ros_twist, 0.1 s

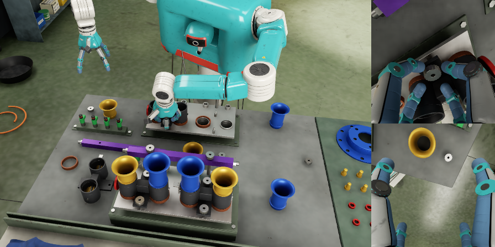R 450 -248 220, 1 0 -100, 2 -100 0, 126, tips 0 -73 123, 72 0 123, 0 72 123, -72 0 123. L 438 91 96, -24 -20 -95, 66 -75 -1, 36, tips 0 25 123, 25 0 123, 0 -25 123, -25 0 123. Base. Camera 1107 670 916, -58 -43 -69, -59 80 0

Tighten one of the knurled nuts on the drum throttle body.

right_twist: {linear: {x: 0.000, y: 0.000, z: 0.000}, angular: {x: 0.00, y: 0.00, z: 0.00}}
right_gripper: {position: 0.126}
right_thumb: {thumb_x: 0.000, thumb_y: 0.000, thumb_z: 0.000}
right_index: {index_x: 0.000, index_y: 0.000, index_z: 0.000}
right_middle: {middle_x: 0.000, middle_y: 0.000, middle_z: 0.000}
right_ring: {ring_x: 0.000, ring_y: 0.000, ring_z: 0.000}
left_twist: {linear: {x: -0.002, y: -0.002, z: -0.024}, angular: {x: -0.01, y: 0.05, z: 0.27}}
left_gripper: {position: 0.036}
left_thumb: {thumb_x: 0.000, thumb_y: 0.000, thumb_z: 0.000}
left_index: {index_x: 0.000, index_y: 0.000, index_z: 0.000}
left_middle: {middle_x: 0.000, middle_y: 0.000, middle_z: 0.000}
left_ring: {ring_x: 0.000, ring_y: 0.000, ring_z: 0.000}
cmd_vel: {linear: {x: 0.000, y: 0.000}, angular: {z: 0.00}}
